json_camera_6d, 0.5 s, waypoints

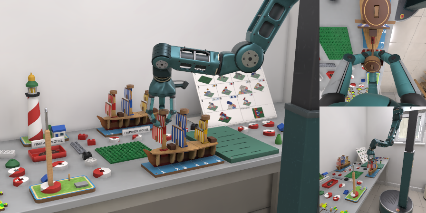R 7 52 1441, -1 97 24, -1 24 -97, 5, tips 0 -9 151, 7 4 151, -13 8 152. Base. Camera 1342, 1 -97 -25
{"arm": {"position": [0.007, 0.052, 1.441], "rotation": [1.000, 0.013, -0.006, -0.009, 0.236, -0.972], "gripper": 0.005, "thumb": [0.000, -0.009, 0.151], "index": [0.007, 0.004, 0.151], "middle": [-0.013, 0.008, 0.152]}, "base": [0.000, 0.000, 0.000]}

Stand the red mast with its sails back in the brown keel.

{"arm": {"position": [0.007, 0.060, 1.443], "rotation": [1.000, 0.014, -0.006, -0.009, 0.236, -0.972], "gripper": 0.009, "thumb": [0.000, 0.006, 0.141], "index": [-0.016, -0.004, 0.135], "middle": [0.016, -0.004, 0.132]}, "base": [0.000, 0.000, 0.000]}
